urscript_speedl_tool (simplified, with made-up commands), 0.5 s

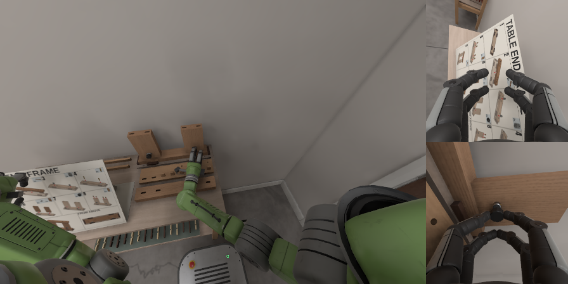R -80 611 464, 11 2 99, 5 -100 1, 18, tips 18 -17 146, 18 18 146, -18 5 141, -18 -6 142. L -601 419 165, -61 71 35, -2 -46 89, 29, tips 18 23 147, 18 -23 147, -18 -23 147, -18 22 146. Base. Camera 1550, 0 75 66, 100 0 0

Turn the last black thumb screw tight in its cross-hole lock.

right: speedl(in_tool([0.014, -0.028, 0.000, 0.52, 0.01, 1.93]), a=5)
right: rq_move(248)
right: set_thumb([0.000, -0.009, 0.007])
right: set_index([0.000, 0.013, 0.011])
right: set_middle([0.000, 0.014, 0.015])
right: set_ring([0.000, -0.014, 0.014])
left: speedl(in_tool([0.000, 0.000, 0.000, 0.00, 0.00, 0.00]), a=5)
left: rq_move(195)
left: set_thumb([0.000, 0.000, 0.000])
left: set_index([0.000, 0.000, 0.000])
left: set_middle([0.000, 0.000, 0.000])
left: set_ring([0.000, 0.000, 0.000])
set_base([0.000, 0.000, 0.000])
